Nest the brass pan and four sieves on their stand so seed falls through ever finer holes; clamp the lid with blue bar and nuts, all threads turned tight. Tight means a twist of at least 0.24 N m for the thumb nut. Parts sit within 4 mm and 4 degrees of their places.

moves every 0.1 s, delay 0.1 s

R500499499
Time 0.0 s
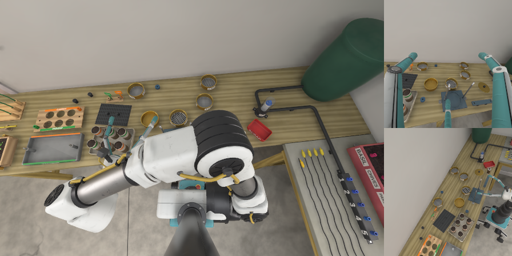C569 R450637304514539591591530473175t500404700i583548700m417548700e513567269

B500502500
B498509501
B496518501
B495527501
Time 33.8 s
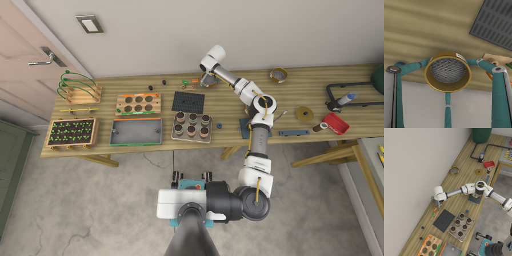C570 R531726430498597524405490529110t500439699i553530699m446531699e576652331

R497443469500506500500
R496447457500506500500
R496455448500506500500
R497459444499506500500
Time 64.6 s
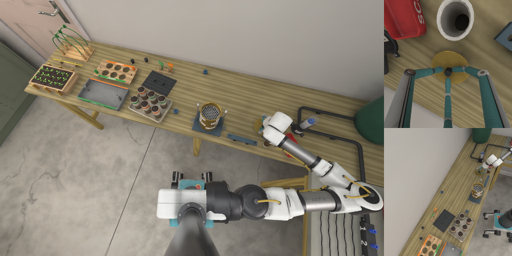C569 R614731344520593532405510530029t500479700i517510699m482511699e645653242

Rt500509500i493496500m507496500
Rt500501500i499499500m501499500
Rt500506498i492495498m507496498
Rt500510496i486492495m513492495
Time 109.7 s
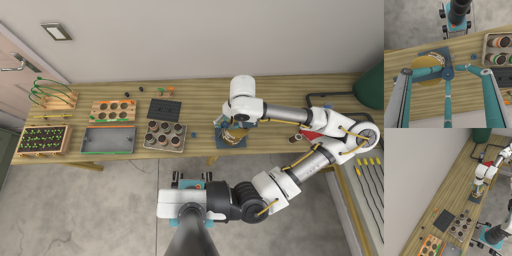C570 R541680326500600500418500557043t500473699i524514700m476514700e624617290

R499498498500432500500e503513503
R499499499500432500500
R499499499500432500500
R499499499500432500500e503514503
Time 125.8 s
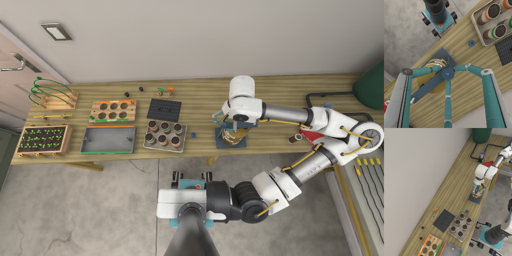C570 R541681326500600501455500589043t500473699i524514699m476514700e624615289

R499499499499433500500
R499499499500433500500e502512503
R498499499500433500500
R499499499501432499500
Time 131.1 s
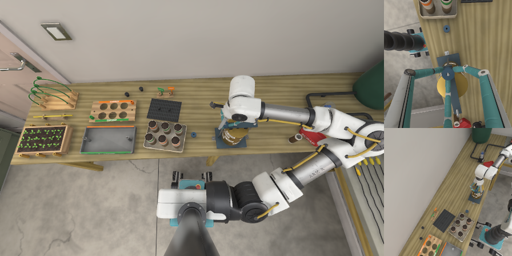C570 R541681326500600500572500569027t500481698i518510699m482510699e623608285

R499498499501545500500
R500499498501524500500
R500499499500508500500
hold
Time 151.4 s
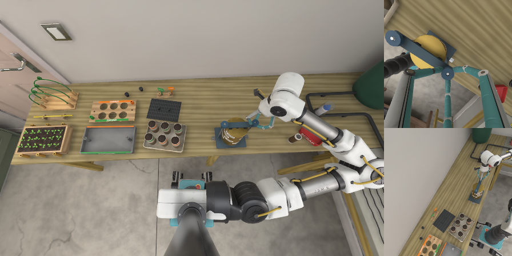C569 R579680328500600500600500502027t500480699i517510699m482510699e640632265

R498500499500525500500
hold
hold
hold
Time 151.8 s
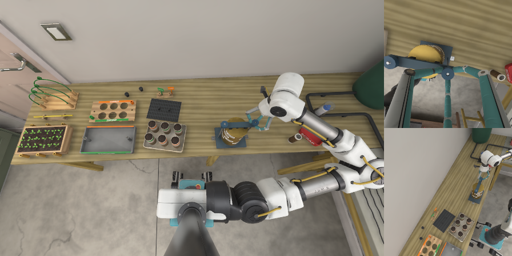C569 R579680328500600500596500471027t500480699i517510699m483510699e640632265

R498500500500498500500t500511497i486489495m514489495
R498500500500497500500t500504499i495496499m505496499
R498500500500496500500t500499500i501500500m499500500
R498500499500492500500t500499500i501500500m499501500
R498500499500473500500t500498500i502500500m499501500
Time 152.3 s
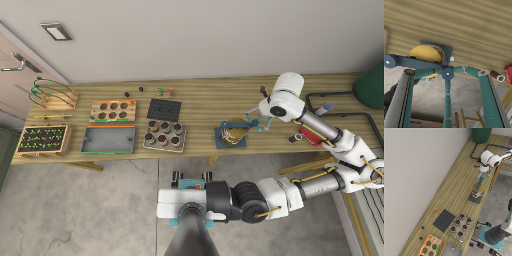C569 R579680328500600500596500474030t500479699i517511699m481510699e640632265

R498499499500452500500t500498500i502500500m499501500e502503496
R499499499500437500500t500495500i505501500m496502500
R498498499500432500500i506501500m496502500
R499498499500431500500m497502500
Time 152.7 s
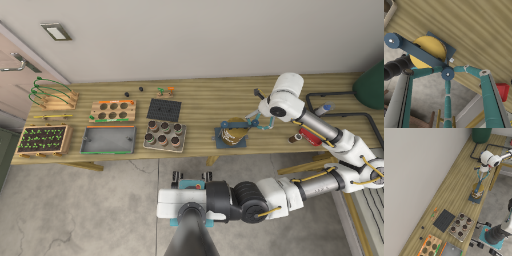C570 R579681328500600500598500519036t500475699i520512699m479512699e640632265

R499498499500430500500i501501500e501504498
R499499499500430500500t500499501
R499498499500430500500
R499499499500431500500
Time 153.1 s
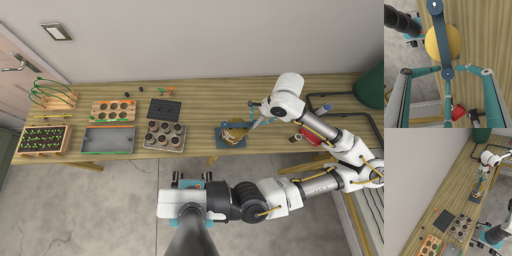C570 R579680327500600500552500585043t500472699i524514699m476514699e640633265

R499498499500431500500e501502497
R499499499500431499500
R498498499500430499500
R498499499500430499500
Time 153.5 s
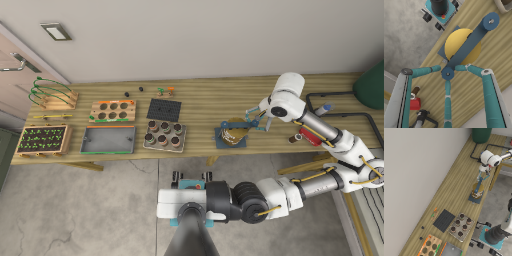C570 R579680327500600500473500596043t500472700i524514699m476514699e640634265

R499499499500430500500
R499498499500430500500
R499498498500430500500e501503497
R498499498500430499500
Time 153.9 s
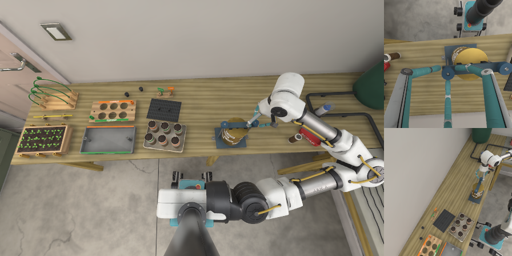C570 R579680327500600500410500544043t500472700i524514699m476514699e640635266

R498499499500431500500
R498499499500431500500
R499499499500431500500
R499498499500430499500e501502498
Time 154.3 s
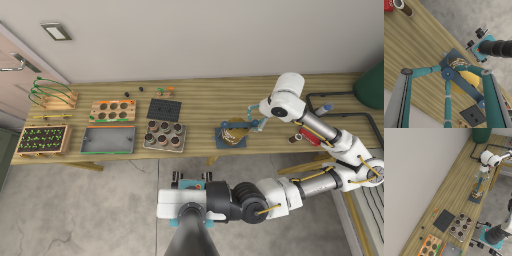C570 R579680327500600500407500464043t500472700i524514699m476514699e640636266

R499498499500430499500
R499498499500430499500
R499499499500430500500
R499499499500431500500
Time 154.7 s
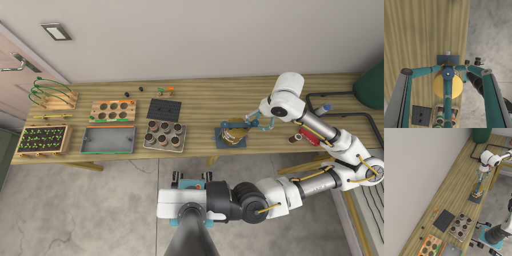C570 R579680328500600500464500407043t500472700i524514699m476514699e640636267

R499499499500431500500e501504498
R498498499500431500500
R498498499500434500500
R498499498500453500500
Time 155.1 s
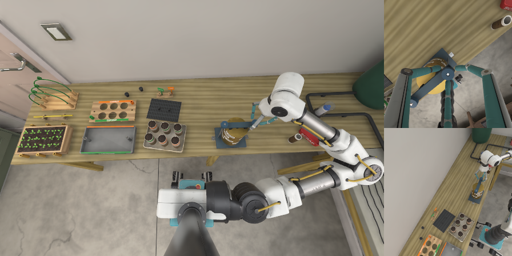C570 R579680328500600500544500410043t500472700i524514699m476514699e640638268

R499499499500475500500
hold
hold
hold
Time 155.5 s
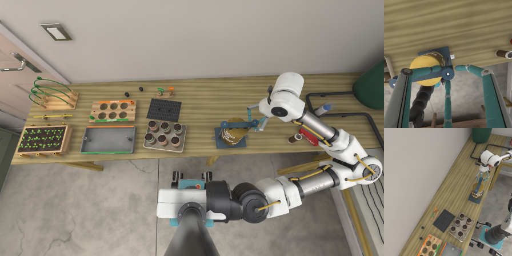C570 R579680328500600500577500436043t500472700i524514699m476514699e640639268

R499499499500502500500t500503500i498499500m502499500
R499499498500503500500t500506500i494496500m504498500
R499499498500504500500i497498501m504498500
R498498499500508500500t500506500i497498500m504498500
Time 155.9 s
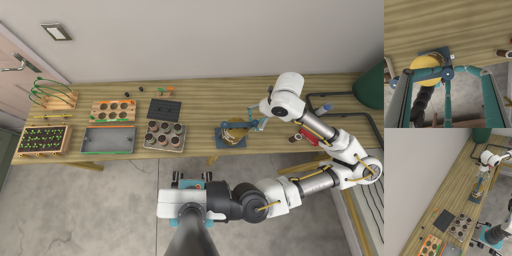C570 R579680328500600500576500435035t500476700i520512699m479512699e640639268

R498498499500526500500i496498500m504498500e501497495
R498498499500547500500t500502499i498499499m501499499
R499499499501562500500t500506497i491495497m507495497
R499499498501568500500t500512496i485491495m514491495
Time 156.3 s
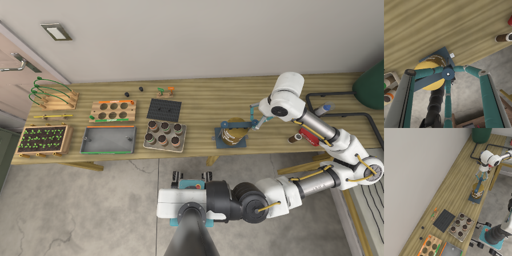C570 R579680328500600500548500412031t500479700i520511700m481511699e640638268

R499499499500569499500t500515495i481490493m517489494
R499498499500570500500t500514496e501498495
R498498499500570500500t500512496i484493494m514491495
R498498499500570500500t500510497i485494495m512492496
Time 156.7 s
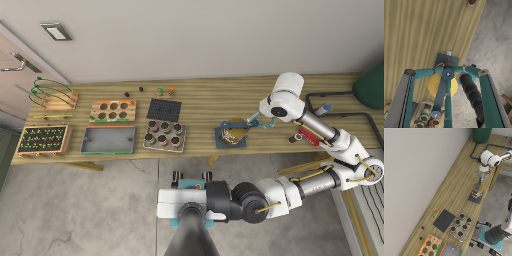C570 R579680327500600500469500405028t500481699i518510699m483511699e640637267

R498498499500570500500
R498498499500570500500
R498498499500570500500t500511497i484493495m513491495e501498495
R498498499500570500500t500513497i482492494m515490495
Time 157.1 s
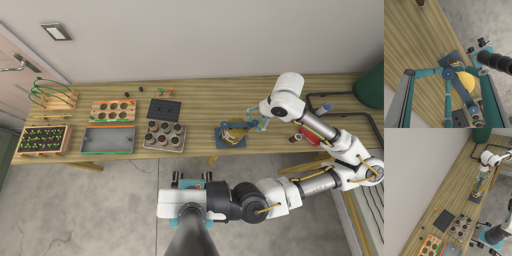C570 R579680327500600500409500460028t500480699i518510699m483511699e640636267

R498498499500569500500t500511497i484493495m513491495
R498498499500569500500t500510497i485494495m512491496
R498498499500570500500t500512496i483493494m514490495
R498498499500570500500t500514496i481491493m517489494e501498495
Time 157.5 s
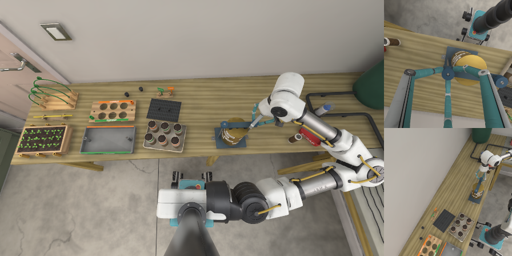C570 R579680327500600500408500540028t500480699i518510699m482510699e640635266

R498498500500570500500t500510497i485494495m513492496
R499498500501570500500t500511497i484493495m514491495
R499499499501570500500t500510497i485494495m513492495
R499498499500570500500t500512497i483493495m515491495
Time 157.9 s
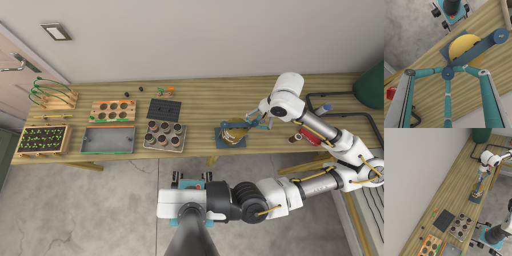C569 R579680327500600500468500595028t500480699i518510699m482510699e640634266

R499498499500569500500t500514496i481492494m517490494e501498495
R499498500500569500500t500512497i483492495m515491495
R499498499500570500500t500510497i485494495m513492496
R499499499500570500500t500512496i483493494m515491494
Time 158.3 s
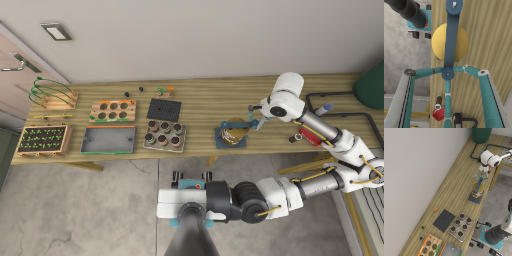C570 R579680327500600500548500588028t500480699i518510699m482510699e640633265

R499499499500570500500t500510497i486494495m513492495
R499498499500570500500e501499495
R499498499501570500500
R499498499501566500500i485494495
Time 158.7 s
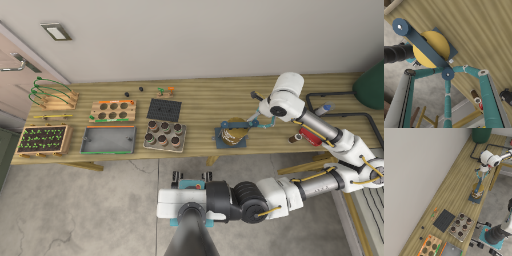C570 R579680327500600500597500523028t500480699i518510699m482510699e640633265

R499498498500546499500
R499498498500524500500
hold
hold
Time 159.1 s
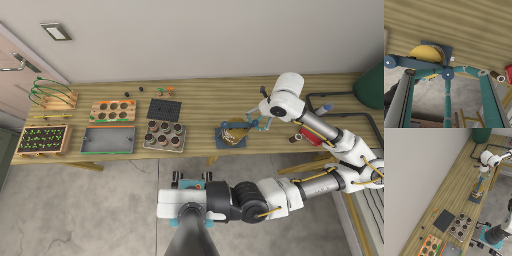C570 R579680327500600500596500473028t500480699i518511699m482510699e640632264

hold
R499498499500499499500t500508498i488494496m511494497
R499498499500498499500t500503499i496498499m504498499
R499498499500496500500t500499500i501500500m499500500
R499498498500492500500t500499500i501501500m499501500
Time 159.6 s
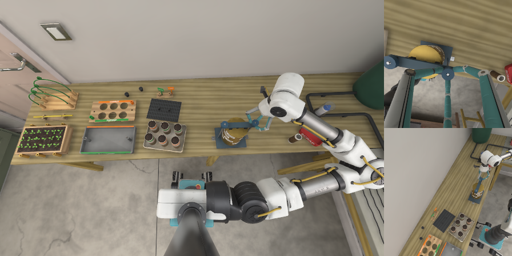C570 R579680327500600500596500473029t500480699i518511699m481510699e640632264

R499499498500474500500t500498500i502501500m499501500
R499499498500453500500t500498500i502501500m499501500e501502497
R498499499500438500500t500496500i504502500m497502500
R498498499500432500500t500495500m497502500
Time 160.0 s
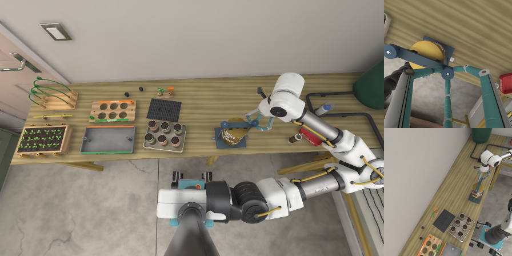C570 R579680327500600500600500499034t500476699i520512699m480511699e640633264

R498499499500431500500t500497500m497502500
R499499499500430500500i501501500
R499499499500430500500e501504498
R499498499500430500500
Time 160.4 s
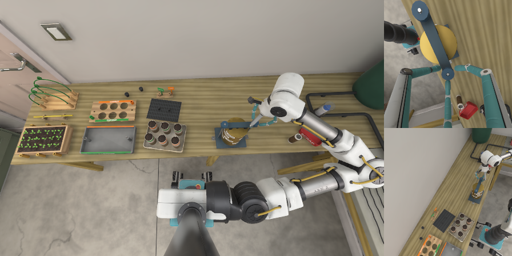C570 R579680327500600500569500572042t500472699i523514699m476513699e640634265

R498498499500431499500
R498499499500431499500
R499499499500431499500e501503498
R499499499500430500500
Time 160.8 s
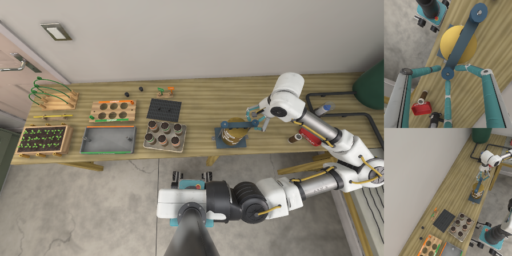C570 R579680327500600500494500600043t500472699i524514699m476514699e640634266

R499499499500430500500
R499499499500430500500
R499499499500431499500
R499498499500431499500e501503498
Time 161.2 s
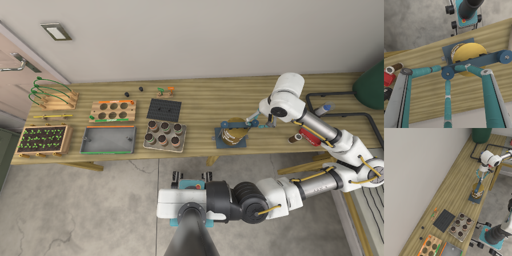C570 R579680328500600500422500562043t500472699i524514699m476514699e640635266

R498498498500431499500
R498498499500430500500
R498499499500430500500
R499499499499430500500e501503498
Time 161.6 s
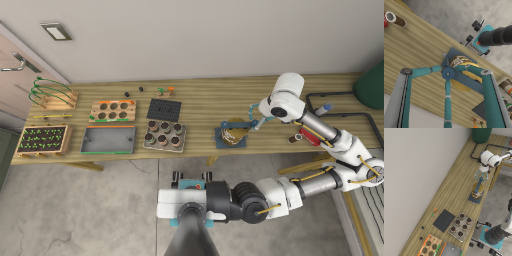C570 R579680327500600501401500485043t500472699i524514699m476514699e640636266

R499499499500431499500
R499498499500431499500
R498499499500430500500
R499499499500430500500e501504498
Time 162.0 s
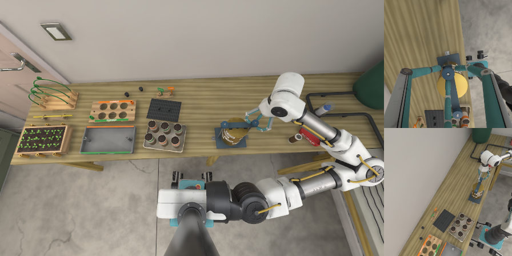C570 R579680327500600500445500417043t500472699i524514699m476514699e640636267

R499499499500430500500
R499498498500431500500
R499499498500431500500
R499499499500434500500e501504498
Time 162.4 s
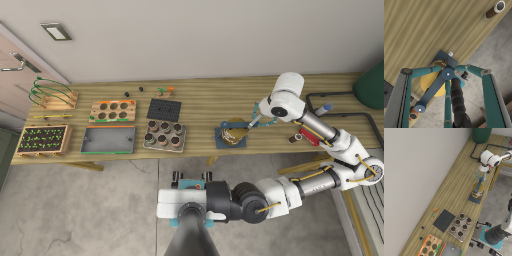C570 R579680328500600500525500403043t500472699i524514699m476514699e640637267

R498499499500453500500
hold
hold
hold
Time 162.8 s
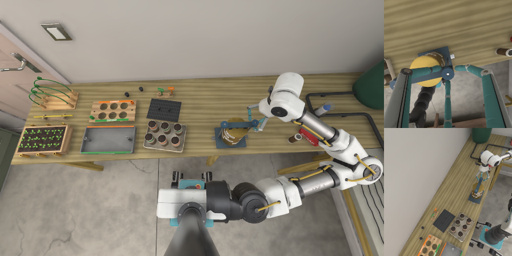C570 R579681328500600500576500435043t500472699i524514699m476514699e640638268

hold
R499499499500501500500t500502500i498498500m502499500
R499499499500502500500t500508500i496497500m507496500
R499499499500504500500t500504500m504498500
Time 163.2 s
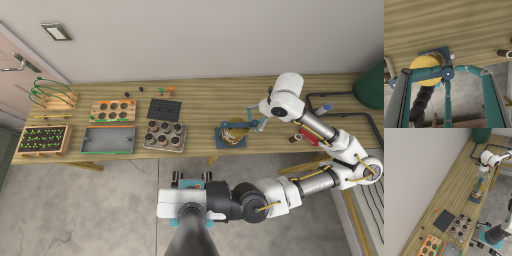C570 R579681328500600500576500435040t500474699i522513699m477513699e640638268

R499498499500508500500t500504500i496498500m504498500
R499498499501526500500t500499500i496498500m504498500
R499498499501547500500t500504499i495497499m505497499
R499499499500562500500t500509497i490495496m510494496e501497494
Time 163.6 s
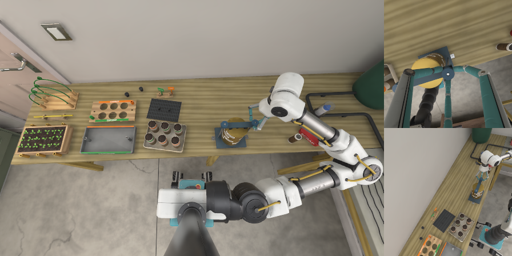C570 R579681328500600500563500422031t500477699i519510700m482511700e640638268

R499499499500568500500t500513496i486493495m514491495
R499499499500569500500
R499498499500570500500t500511497m513491495
R499498499500570500500
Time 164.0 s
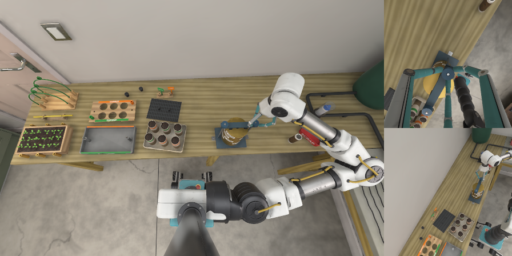C570 R579680327500600500488500401028t500479698i518510699m482511699e640637266

R498498499500570500500i486492495m514491495
R498498499500569499500t500512497i485492495m515490495e502498495
R498498499500569500500i484491494m516490494
R498498499500569500500m515490494
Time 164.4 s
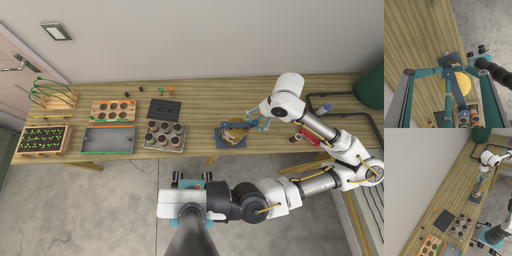C570 R579680327500600500419500442028t500479699i518510699m483510699e640637267

R498498499500570500500
R499499499500570500500e501498495
R499498499500570500500t500513496i483492494m515490494
R498498499500570500500t500514496i482491494m516489494
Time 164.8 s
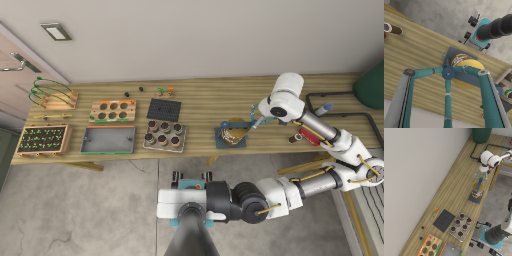C570 R579681327500600500402500521028t500479699i518510699m483510699e640636266

R498498499500570500500i481490493m517489493
R498498499500569500500t500515496
R498498499501569500500t500515495m518489493
R498498499501569500500e501499495
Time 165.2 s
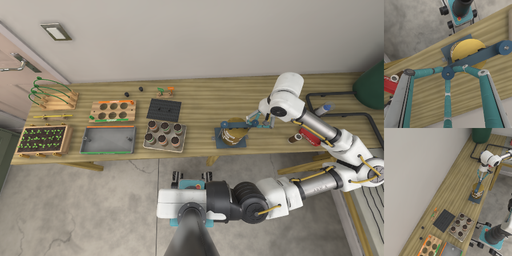C570 R579681327500600500449500586028t500479699i518510699m483509699e640635266

R498498499501570500500
R498498499500570500500
R498498499500570500500
R499498499500569500500e501498495
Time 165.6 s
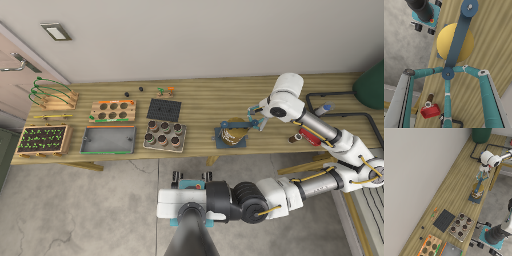C569 R579681327500600500529500596028t500479698i517510699m482509699e640634266

R499498499500569500500
R499498499501570500500
R499498499501570500500i481488493m519490493
R499498499501570500500
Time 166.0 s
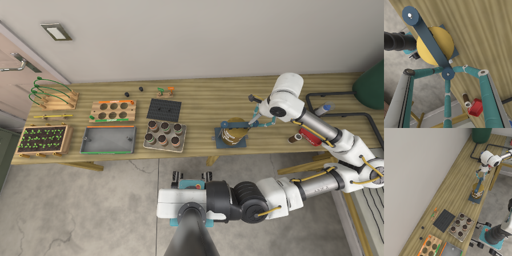C570 R579681327500600500590500543028t500480698i517510699m483509699e640633265

R499498500500566500500e501498495
R499498500500546500500
R499498499500524500500
R499498499
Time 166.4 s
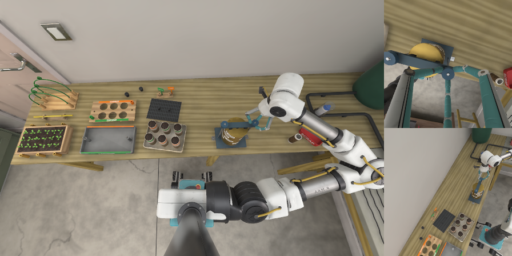C569 R579681327500600500597500476028t500479698i518510699m483510699e640632265

hold
hold
R499498499500499500500t500511497i486492495m514492495
R499498499500498500500t500504499i495497498m505497498
R499498499500496500500t500499500i501500500m499500500
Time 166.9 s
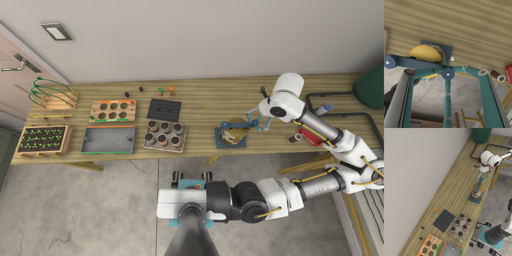C570 R579681327500600500596500473028t500479698i518510699m483510699e640632264

R499498499500492500500t500499500i501500500m499501500
R499498499500474500500t500498500i502501500m499501500
R499499499500453500500t500498500i502501500m499501500
R499499499500438500500t500497500i503502500m498503500
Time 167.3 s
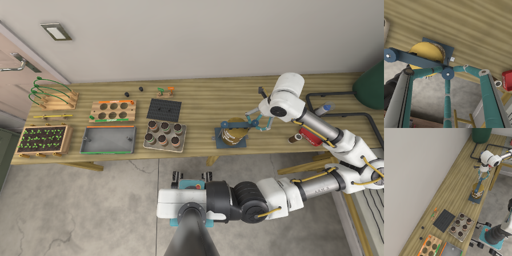C570 R579681327500600500600500491033t500477699i520511699m480510699e640632264

R499499499500432500500t500499500m498503500
R498499499500431500500t500499500i503501500m497502500e501503498
R498499499500430500500t500498500i502501500
R498499499500430500500
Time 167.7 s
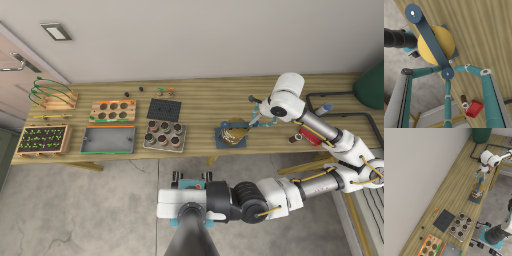C570 R579681327500600500576500565040t500475699i523513699m477513699e640633265

R498499499500431500500
R499499499500431500500
R499498499500431500500e502504497
R499498498500430500500
